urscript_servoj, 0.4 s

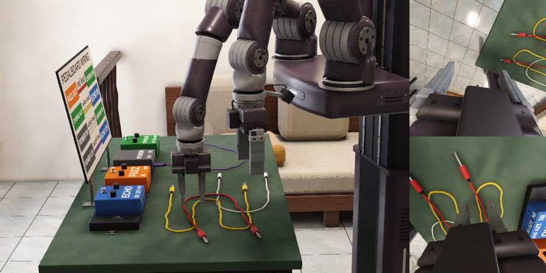R joints -39 65 16 72 -1 27 -42, 423 98 82, 1 -1 -100, 99 -15 1, 38. L joints 29 23 17 120 0 20 -29, 338 342 248, 0 0 -100, 0 -100 0, 94. Torso joints 847. Base. Camera 686 1648 703, -18 -94 -28, -98 20 -3
servoj([-0.6722, 1.1263, 0.2768, 1.2614, -0.0230, 0.4765, -0.7297]) # right
rq_move(153) # right
servoj([0.5022, 0.4061, 0.2906, 2.0998, -0.0036, 0.3443, -0.4986]) # left
rq_move(0) # left
set_torso([0.847])
set_base([0.000, 0.000, 0.0000])

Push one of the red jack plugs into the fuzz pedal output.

servoj([-0.7654, 1.2501, 0.1977, 1.0892, 0.0046, 0.5960, -0.9209]) # right
rq_move(145) # right
servoj([0.5003, 0.4062, 0.2904, 2.0996, -0.0041, 0.3453, -0.4965]) # left
set_base([0.000, 0.000, 0.0001])
